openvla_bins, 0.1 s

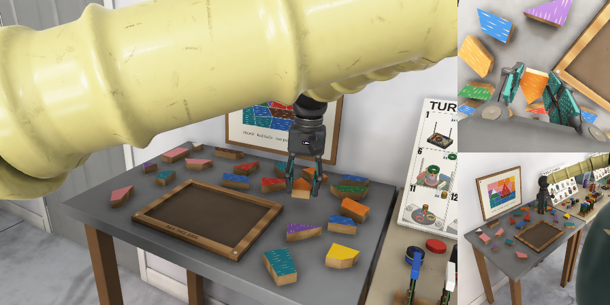R 179 77 827, 1 92 38, -97 -9 22, 47. Base. Camera 455, -1 -93 -38

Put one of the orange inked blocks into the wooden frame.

116 126 131 128 94 114 96 128 128 128
